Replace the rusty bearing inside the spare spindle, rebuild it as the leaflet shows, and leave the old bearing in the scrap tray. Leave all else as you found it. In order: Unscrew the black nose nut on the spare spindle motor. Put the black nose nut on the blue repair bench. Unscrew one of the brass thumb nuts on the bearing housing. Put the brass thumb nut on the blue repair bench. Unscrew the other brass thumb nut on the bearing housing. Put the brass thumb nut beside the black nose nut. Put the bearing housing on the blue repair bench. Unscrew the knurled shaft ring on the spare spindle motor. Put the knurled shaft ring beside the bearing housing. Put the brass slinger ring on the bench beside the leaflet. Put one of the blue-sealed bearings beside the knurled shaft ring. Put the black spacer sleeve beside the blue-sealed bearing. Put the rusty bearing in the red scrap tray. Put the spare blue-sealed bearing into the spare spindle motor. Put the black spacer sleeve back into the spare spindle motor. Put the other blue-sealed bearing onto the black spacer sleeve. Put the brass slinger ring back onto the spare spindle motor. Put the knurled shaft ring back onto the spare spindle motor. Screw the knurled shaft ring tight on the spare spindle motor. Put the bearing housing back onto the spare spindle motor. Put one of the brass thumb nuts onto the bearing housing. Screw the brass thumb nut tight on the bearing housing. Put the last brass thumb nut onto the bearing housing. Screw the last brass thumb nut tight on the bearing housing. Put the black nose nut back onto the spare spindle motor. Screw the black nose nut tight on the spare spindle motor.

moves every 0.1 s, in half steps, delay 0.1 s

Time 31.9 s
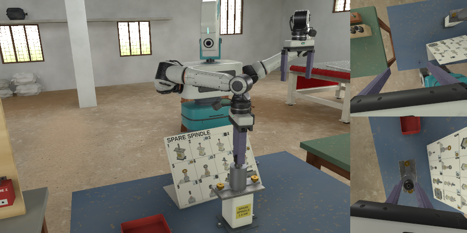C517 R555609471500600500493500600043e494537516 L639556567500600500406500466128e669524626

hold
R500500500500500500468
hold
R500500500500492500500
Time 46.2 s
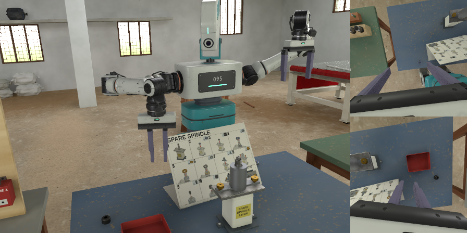C517 R490606477499600500400499504035e439547530 L639556567500600500406500466128e669524626

R608442501501544497500e570464459
R610446500501544497500
R612450500500544500500
R616456500500542500500
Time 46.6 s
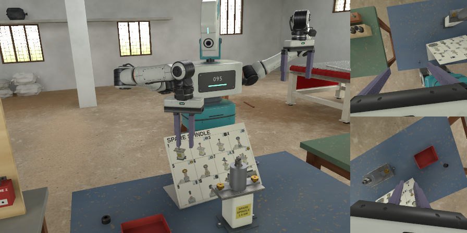C517 R514594477500600500407500537035e456539522 L639556567500600500406500466128e669524626

R619464501499542498500
R621476501499544498500
R621488501498544501500
R621506501498544501500
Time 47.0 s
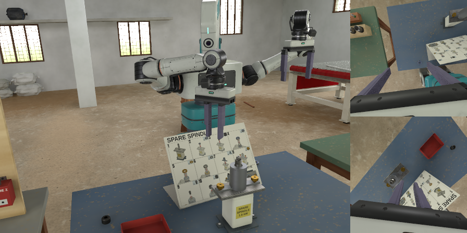C517 R541588477499600500424499565035e479534517 L639556567500600500406500466128e669524626

R616526500499544498500
R604554500499544498500
R589578499497542499500
R567598498497542499500
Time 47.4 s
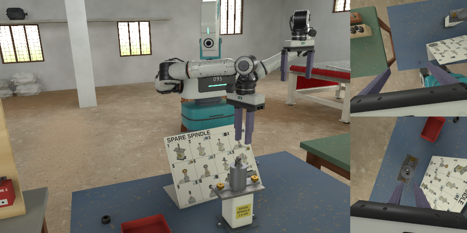C517 R564599477499600500450499586035e501539516 L639556567500600500406500466128e669524626

R546608499499542498500
R525602500499538498500
R512588498497530499500e509536495
R506566498497522499500e503524497
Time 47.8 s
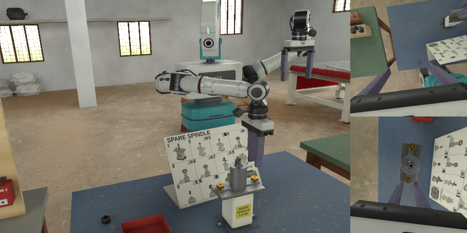C517 R571620477500600500476500597035e507548516 L639556567500600500406500466128e669524626

R502544499500516500500e502518499
R498520501
R498506501
hold
